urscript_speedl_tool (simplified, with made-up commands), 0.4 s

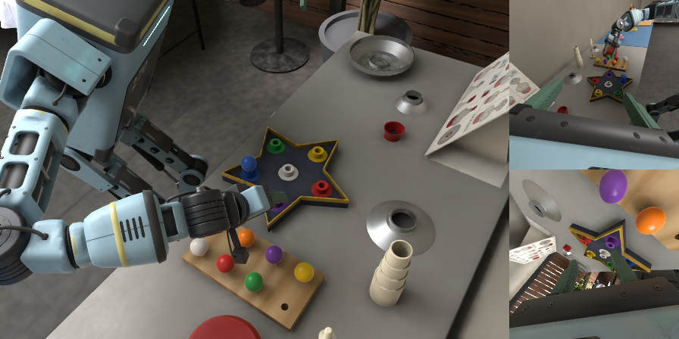R -23 696 497, 48 68 56, -81 59 -1, 60. L 141 509 984, -11 35 -93, -92 32 23, 110. Base. Camera 838, -6 76 65, 100 8 0

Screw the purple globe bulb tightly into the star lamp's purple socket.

right: speedl(in_tool([0.125, 0.019, -0.033, -1.06, 0.29, -1.53]), a=5)
right: rq_move(116)
left: speedl(in_tool([0.000, 0.000, 0.000, 0.00, 0.00, 0.00]), a=5)
left: rq_move(0)
set_base([0.000, 0.000, 0.000])
